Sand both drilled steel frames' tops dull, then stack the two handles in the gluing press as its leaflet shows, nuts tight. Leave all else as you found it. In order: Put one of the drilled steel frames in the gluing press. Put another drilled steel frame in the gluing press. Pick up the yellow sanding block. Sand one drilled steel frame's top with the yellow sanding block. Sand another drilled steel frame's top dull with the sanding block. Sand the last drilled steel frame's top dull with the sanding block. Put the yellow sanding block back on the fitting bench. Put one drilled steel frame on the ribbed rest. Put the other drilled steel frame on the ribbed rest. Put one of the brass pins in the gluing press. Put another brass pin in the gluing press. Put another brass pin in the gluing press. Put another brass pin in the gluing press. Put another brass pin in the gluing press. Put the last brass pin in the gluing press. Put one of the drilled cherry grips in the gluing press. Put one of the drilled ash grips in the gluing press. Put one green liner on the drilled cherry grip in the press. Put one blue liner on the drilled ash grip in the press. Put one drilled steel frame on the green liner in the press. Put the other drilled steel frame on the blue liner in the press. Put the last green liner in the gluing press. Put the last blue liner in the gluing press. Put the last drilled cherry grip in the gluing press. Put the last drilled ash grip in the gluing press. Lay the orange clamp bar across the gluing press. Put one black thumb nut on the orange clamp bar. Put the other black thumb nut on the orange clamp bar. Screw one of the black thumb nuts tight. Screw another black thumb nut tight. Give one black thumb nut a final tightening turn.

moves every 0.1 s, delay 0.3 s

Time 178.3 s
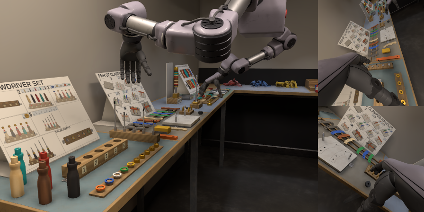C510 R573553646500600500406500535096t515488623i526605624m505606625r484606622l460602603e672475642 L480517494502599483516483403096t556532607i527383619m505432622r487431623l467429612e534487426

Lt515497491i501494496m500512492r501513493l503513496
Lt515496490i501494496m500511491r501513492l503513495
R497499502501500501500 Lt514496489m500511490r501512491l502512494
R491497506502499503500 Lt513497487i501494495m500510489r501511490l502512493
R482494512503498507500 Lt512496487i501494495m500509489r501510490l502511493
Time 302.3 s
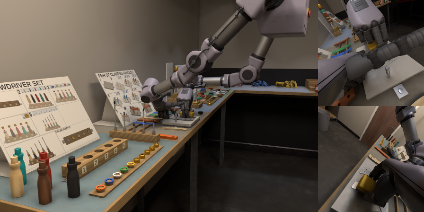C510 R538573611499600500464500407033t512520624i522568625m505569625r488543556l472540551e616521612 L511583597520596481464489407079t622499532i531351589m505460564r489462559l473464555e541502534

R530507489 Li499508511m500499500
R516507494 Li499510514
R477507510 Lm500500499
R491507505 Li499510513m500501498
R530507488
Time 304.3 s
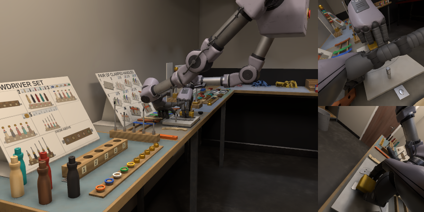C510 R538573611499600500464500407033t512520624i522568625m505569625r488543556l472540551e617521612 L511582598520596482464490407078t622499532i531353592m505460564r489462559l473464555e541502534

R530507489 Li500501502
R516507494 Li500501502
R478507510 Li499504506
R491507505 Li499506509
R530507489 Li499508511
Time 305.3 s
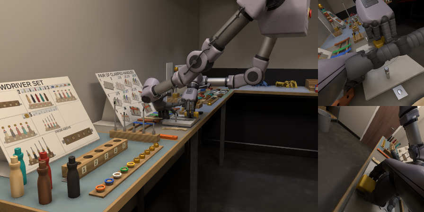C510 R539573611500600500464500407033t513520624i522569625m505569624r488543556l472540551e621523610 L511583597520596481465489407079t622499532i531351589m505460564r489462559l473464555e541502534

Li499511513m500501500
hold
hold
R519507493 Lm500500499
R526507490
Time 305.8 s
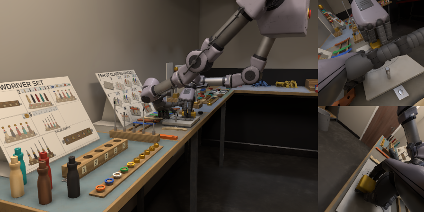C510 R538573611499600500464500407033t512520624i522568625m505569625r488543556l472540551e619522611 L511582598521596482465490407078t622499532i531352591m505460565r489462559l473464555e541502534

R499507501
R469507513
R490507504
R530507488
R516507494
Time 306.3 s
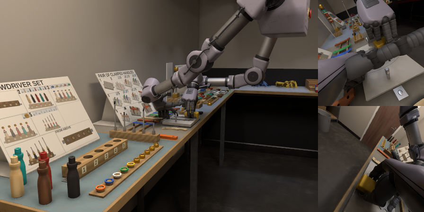C510 R539573611500600500464500407033t513520624i522569625m505569624r488543556l472540551e622523610 L511582598521596482465490407078t622499532i531352591m505460564r489462559l473464555e541502534

R478507509
R491507504
R530507488
R516507494 Li499511513
R478507510
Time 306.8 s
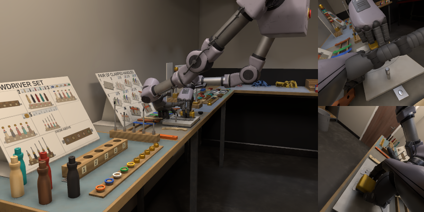C510 R535573612500600500464500407033t513520624i522569625m505569625r488543556l472540551e617521612 L511582598521596482465490407078t622499532i531352591m505460564r489462559l473464555e541502534

R491507505
R530507488
R515507493 Li499511513
R477507509
R491507504
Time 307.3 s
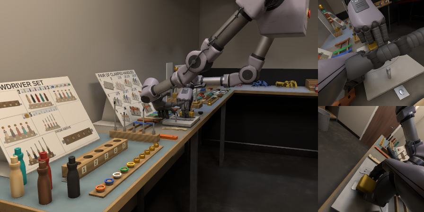C510 R538573611499600500464500407033t512520624i522568625m505569625r488543556l472540551e616521612 L511582598520596482465490407078t622499532i531353592m505460564r489462559l473464555e541502534

R530507489
R516507494
R478507509
R491507504
R530507489
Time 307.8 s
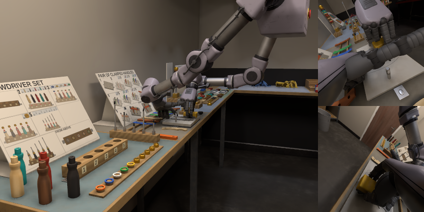C510 R543573609499600500464499407033t512520624i522568625m505569625r488543556l472540551e621522610 L511582598521596482465490407078t622499532i531352592m505460564r489462559l473464555e541502534

R516507494
R478507509
R491507504
R529507488
R516507494
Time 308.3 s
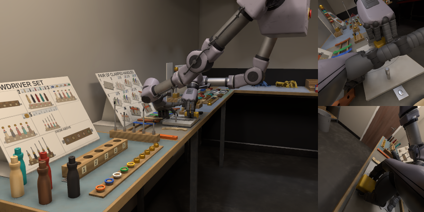C510 R539573611500600500464500407033t513520624i522569625m505569624r488543556l472540551e621523610 L511582598521596482466490407078t622499532i531352592m505460564r489462559l473464555e541502534

R478507509
R491507504
R530507488
R516507494
R478507510
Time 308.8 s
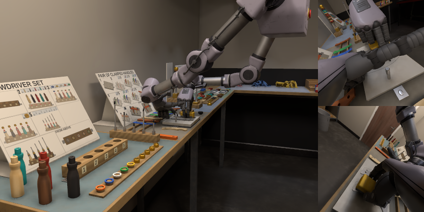C510 R535573612499600500464500407033t513520624i522569625m505569625r488543556l472540551e617521612 L511582598521596482465490407078t622499532i531353592m505460564r489462559l473464555e541502534

R491507504
R529507489
R516507494
R478507510
R491507504
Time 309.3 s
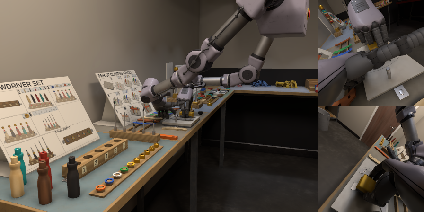C510 R538573611499600500464500407033t512520624i522568625m505569625r488543556l472540551e616521612 L511582598521596482465490407078t622499532i531353592m505460564r489462559l473464555e541502534

R530507488
R515507493
R477507510
R491507504
R529507489
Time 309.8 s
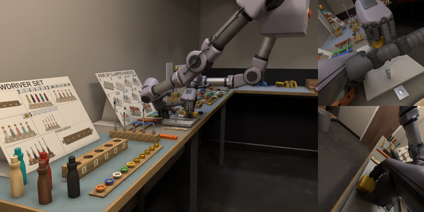C510 R543573609499600500464499407033t512520624i522568625m505569625r488543556l472540551e621523610 L511582598521596482465490407078t622499532i531353592m505460564r489462559l473464555e541502534

R516507493
R478507509
R492507504
R529507489
R516507494
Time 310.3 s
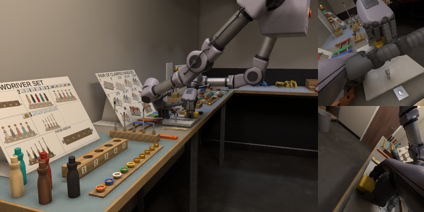C510 R539573611500600500464500407033t513520624i522569625m505569624r488543556l472540551e621522610 L511582598521596482466490407078t622499532i531353592m505460564r489462559l473464555e541502534

R478507509
R492507504
R529507489
R516507494
R475507510
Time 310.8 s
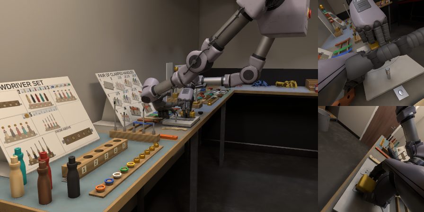C510 R535573612500600500464500407033t513520624i522569625m505569625r488543556l472540551e617521612 L511582598521596482465490407078t622499532i531353592m505460564r489462559l473464555e541502534

R478507509
R509507497
R522507491
R513507495
hold
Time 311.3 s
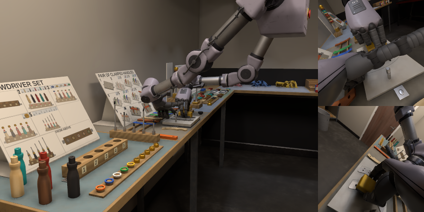C510 R535573612499600500464500407033t513520624i522569625m505569624r488543556l472540551e614520613 L511582598521596482465490407078t622499532i531353592m505460564r489462559l473464555e541502534

hold
R519507493
R526507490
R500507500
R469507513
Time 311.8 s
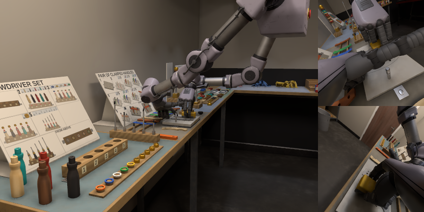C510 R538573611499600500464500407033t512520624i522568625m505569625r488543556l472540551e619522611 L511582598521596482465490407078t622499532i531353592m505460564r489462559l473464555e541502534

R490507505
R528507489
R515507494
R478507509
R491507504
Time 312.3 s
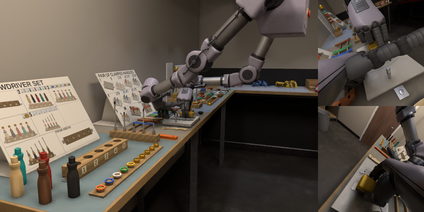C510 R538573611499600500464500407033t512520624i522569625m505569625r488543556l472540551e616521612 L511582598521596482465490407078t622499532i531353592m505460564r489462559l473464555e541502534

R530507488
R516507494
R478507510
R491507504
R529507488
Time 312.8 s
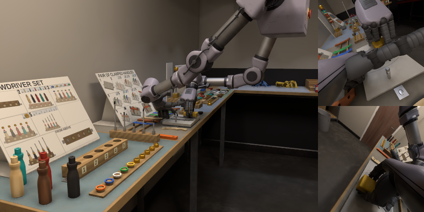C510 R542573609499600500464499407033t512520624i522568625m505569625r488543556l472540551e621522610 L511582598521596482465490407078t622499532i531353592m505460564r489462559l473464555e541502534

R516507494
R479507509
R491507505
R529507489
R516507494
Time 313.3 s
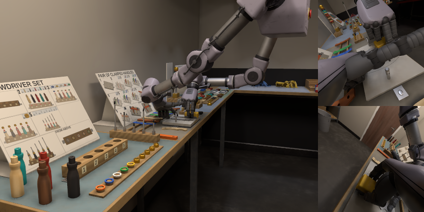C510 R540573611500600500464500407033t513520624i522569625m505569625r488543556l472540551e621523610 L511582598521596482466490407078t622499532i531352592m505460564r489462559l473464555e541502534

R479507509
R490507504
R529507488
R516507493
R478507509
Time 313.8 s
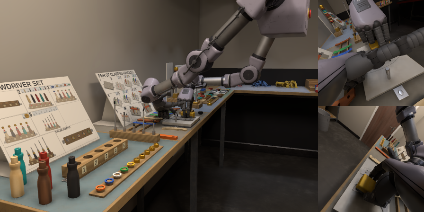C510 R535573612500600500464500407033t513520624i522569625m505569625r488543556l472540551e617521612 L511582598521596482465490407078t622499532i531353592m505460564r489462559l473464555e541502534

R491507505
R529507489
R516507494
R478507509
R491507504
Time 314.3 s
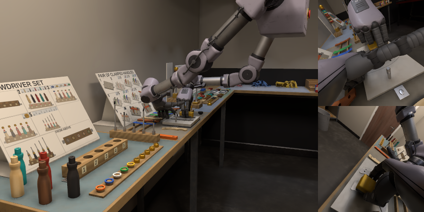C510 R538573611499600500464500407033t512520624i522569625m505569625r488543556l472540551e616521612 L511582598521596482465490407078t622499532i531353592m505460564r489462559l473464555e541502534

R530507488
R516507494
R478507510
R491507505
R529507488
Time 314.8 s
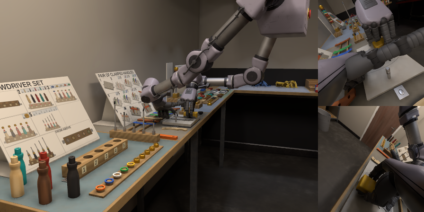C510 R543573609499600500464500407033t511520624i522568625m505569625r488543556l472540551e621523610 L511582598521596482465490407078t622499532i531353592m505460564r489462559l473464555e541502534

R516507493
R478507509
R492507504
R529507489
R516507494
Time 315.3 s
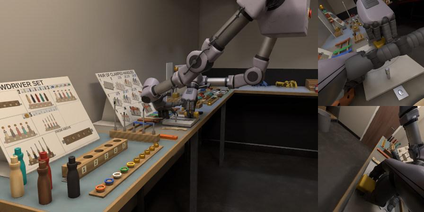C510 R539573610500600500464500407033t513520624i522569625m505569625r488543556l472540551e621523610 L511582598521596482466490407078t622499532i531353592m505460564r489462559l473464555e541502534

R478507510
R491507505
R530507488
R516507493
R477507509
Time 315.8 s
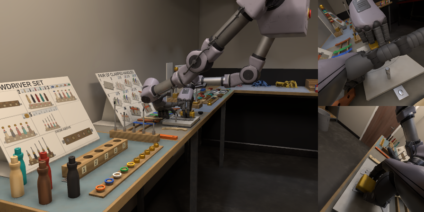C510 R535573612500600500464500407033t513520624i522569625m505569625r488543556l472540551e617521612 L511582598521596482465490407078t622499532i531353592m505460564r489462559l473464555e541502534

R491507504
R530507488
R516507494
R478507510
R491507505
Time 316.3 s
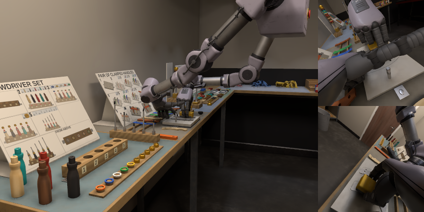C510 R538573611499600500464500407033t512520624i522569625m505569625r488543556l472540551e616521612 L511582598521596482465490407078t622499532i531353592m505460564r489462559l473464555e541502534

R529507489
R516507494
R478507509
R492507504
R530507488
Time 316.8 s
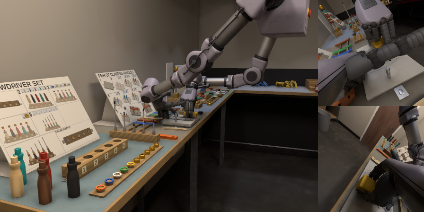C510 R542573609499600500464499407033t512520624i522568625m505569625r488543556l472540551e621522610 L511582598521596482465490407078t622499532i531353592m505460564r489462559l473464555e541502534

R515507494
R475507511
R478507510
R509507497
R522507491
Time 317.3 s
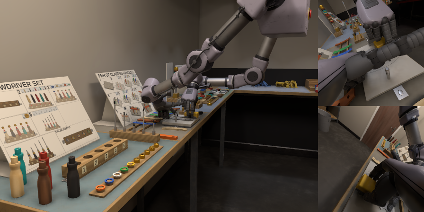C510 R539573611500600500464500407033t513520624i522569625m505569625r488543556l472540551e621522610 L511582598521596482466490407078t622499532i531353592m505460564r489462559l473464555e541502534

hold
R506507498
hold
R505505498 L503506496
R505496498 L503503498
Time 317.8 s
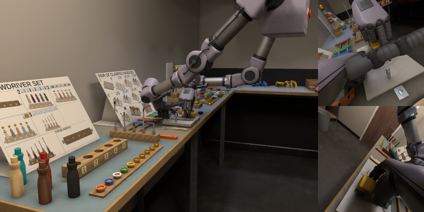C510 R538573611499600500464500407033t512520624i522569625m505569625r488543556l472540551e619522611 L511582598521596482465490407078t622499532i531353592m505460564r489462559l473464555e541502534

R505488498 L503499500
R502487500 L503495501
L502493502i499508509
L501490501i499505505
L500487499i500500499
L499485496i501496495
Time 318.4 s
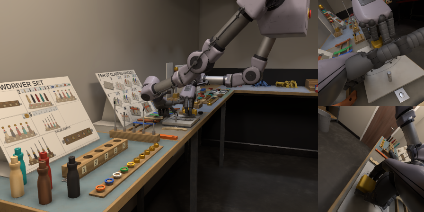C510 R540569611500600500464500407033t513520624i522569625m505569625r488543556l472540551e619522610 L512580599520596481465489407075t622499532i530358599m505460564r489462559l473464555e542503535

L497483492
L492480481
L489477470
L493479462500497500500
R500500499 L500483460500493499500
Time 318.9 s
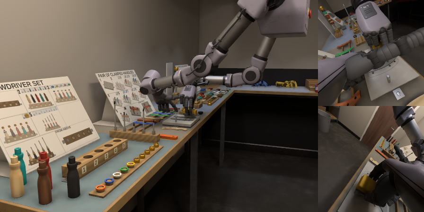C510 R540569611500600500464500407033t513520624i522569625m505569625r488543556l472540551e619522611 L511572597519596479465486407075t622499532i530357597m505460564r489462559l473464555e545506533

L511491459499488499500
R498500500 L519497461499484499500
R487498505 L525501462500482499500
R473495508 L524501463500482499500
R459492512 L520500470500486499500
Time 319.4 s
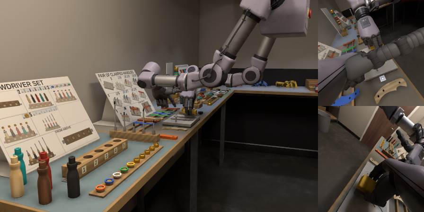C510 R539569610500600500464500407033t513520624i522569625m505569625r488543556l472540551e619522611 L511564578521596481476486404076t622499532i530357597m505460564r489462559l473464555e552515517

R455491514 L514500479500490500500
R451490516 L508500488500494500500
R453491514
R459492512
R470494510
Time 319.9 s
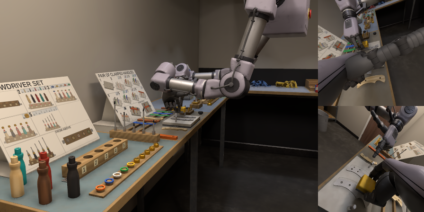C510 R522566616501600500464500407033t513520624i522569625m505569625r488543556l472540551e605515616 L522564563525596487501486401076t622499532i530357597m505460564r489462559l473464555e567523497

R485497505 L501501500
hold
hold
hold
hold
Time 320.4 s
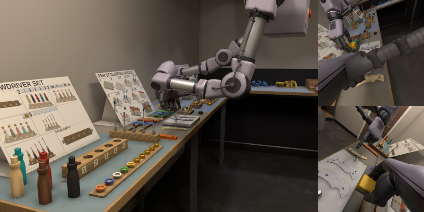C510 R507563620501600500464500407033t513520624i522569625m505569625r488543556l472540551e586499624 L522564563526596487502486401076t622499532i530357597m505460564r489462559l473464555e568523496

hold
L499500500
L499500499
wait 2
Rt508540485
hold
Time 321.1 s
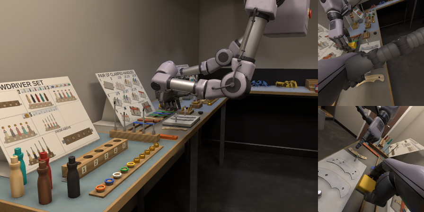C510 R507563620500600500464500407033t513520624i522569625m505569625r488543556l472540551e586499624 L522564562526596487502486401076t622499532i530357597m505460564r489462559l473464555e568523495

R500493500 L500492500
R500480500 L500476500
R499471500 L497460497
R499470500 L494452490499500501500
R500477499 L490453479499500503500
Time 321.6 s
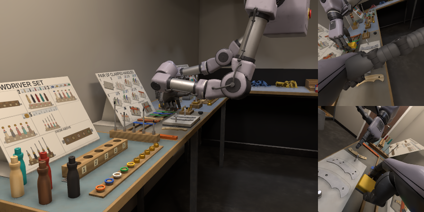C510 R507562620500600500464500407034t515520624i522569625m505568625r488543556l472540551e587499624 L522563562526596487502486401076t622499532i530357597m505460564r489462559l473464555e568523495

R500489499t504541485 L485460468499501505500
L481466460499501506500
L480469457499501507500
L479470457499501507500
L479471457498502507500
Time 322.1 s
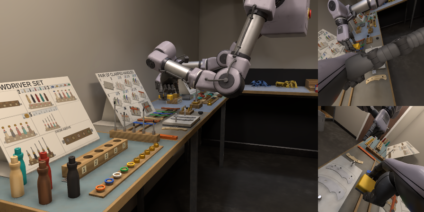C510 R507550620500600500464500407034t515520624i522569625m505568625r488543556l472540551e588501623 L518541554521597487502486401076t622499532i530357597m505460564r489462559l473464555e559519487

L479470457498501507500
L479470456499501507500
L482474461499501506500
L486480470499501505500
L491488482
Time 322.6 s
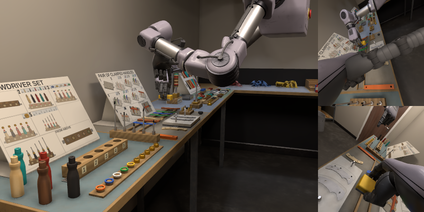C510 R507551620500600500464500407033t513520624i522569625m505569625r488543556l472540551e588501623 L507525532508598484502484401076t622499532i530357597m505460564r489462559l473464555e548504461

L495494492
L499499499500500500500
hold
hold
R509500499500501500500
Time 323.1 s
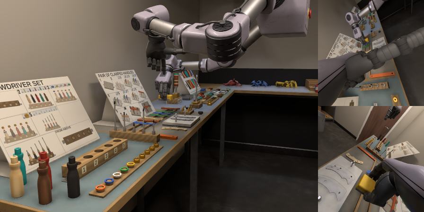C510 R507551620500600500464500407033t513520624i522569625m505569625r488543556l472540551e588501623 L501516519501598483502483402076t622499532i530357597m505460564r489462559l473464555e544487444

R518500498500503500500
R522501497500503500500
R518500498500503500500
R510500500
R504500500
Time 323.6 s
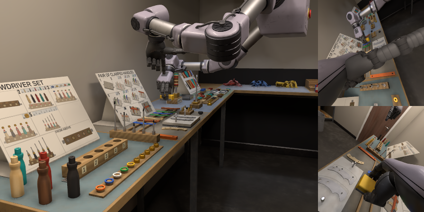C510 R510550619500600500463500407033t513520624i522569625m505569625r488543556l472540551e591504622 L501516519501599483502483402076t622499532i530357597m505460564r489462559l473464555e544487444

hold
hold
B500501500
R500500500 B501508502
B502520507
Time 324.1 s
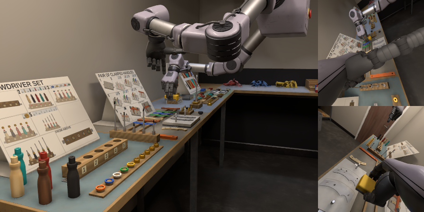C510 R515550619500600500460500408033t513520624i522569625m505569625r488543556l472540551e596509620 L501516519501599483502483402076t622499532i530357597m505460564r489462559l473464555e544487444

B503534512
B504547516
B505557519
B506563521
B506564522
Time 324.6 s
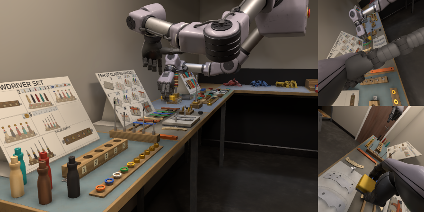C510 R509551609500600500462500407033t513520624i522569625m505569625r488543556l472540551e591509614 L496516508501599483504483402076t622499532i530357597m505460564r489462559l473464555e542487437

B505563521
L500500499 B505558520
B504549517
B504537513
B502524508
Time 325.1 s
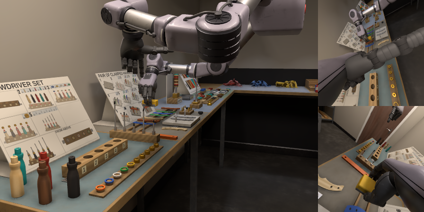C510 R486550572500600500469500405033t513520624i522569625m505569625r488543556l472540551e569509584 L482516471502599483512483402076t622499532i530357597m505460564r489462559l473464555e533487405

hold
hold
hold
hold
hold
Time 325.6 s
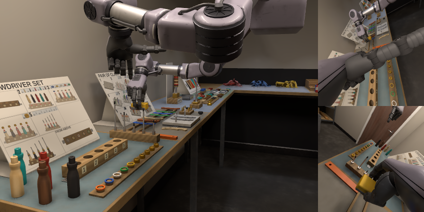C510 R478551555500600500473500404033t513520624i522569625m505569625r488543556l472540551e558509567 L477516454503599483515483403076t622499532i530357597m505460564r489462559l473464555e530487386

hold
hold
R514500500500502500500
R530500500500505500500
R545501501500507500500
R548501501500508500500
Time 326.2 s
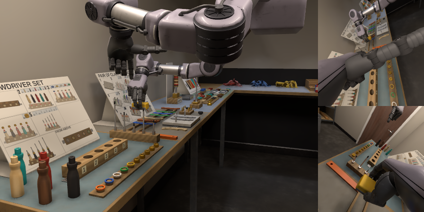C510 R478551556500600500473500404033t513520624i522569625m505569625r488543556l472540551e558509568 L477516455503598483515483403076t622499532i530357597m505460564r489462559l473464555e530487387

R543506501500507500500
R533512500499505499500
R518519500
R508524500500501499500
R502526500t505540486m500481492
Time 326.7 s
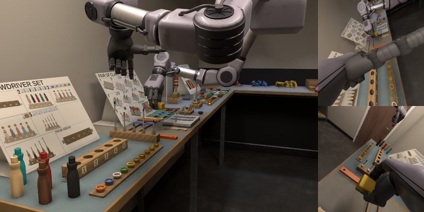C510 R498551557499600500462500408033t513520624i522569625m505569625r488543556l472540551e579520566 L477516455503599483515483403076t622499532i530357597m505460564r489462559l473464555e530487386

R500526500
R500526500
R500527500
R500525500
R500521500
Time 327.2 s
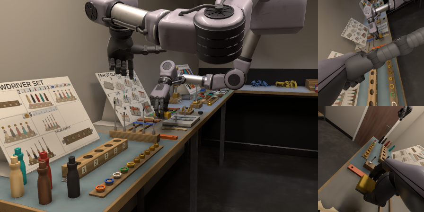C510 R503563557500600500460500409033t513520624i522569625m505569625r488543556l472540551e586522565 L477516455503598483515483403076t622499532i530357597m505460564r489462559l473464555e530487386

R500513500
hold
hold
hold
hold
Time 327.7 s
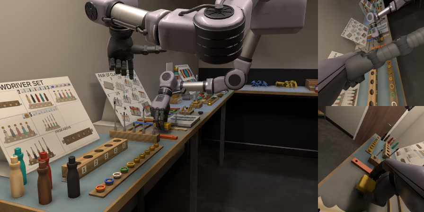C510 R503575557501600500460500408033t513520624i522569625m505569625r488543556l472540551e586523565 L477516455503598483515483403076t622499532i530357597m505460564r489462559l473464555e530487386

R500500500
hold
R501500501
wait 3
R500504500
R500508499
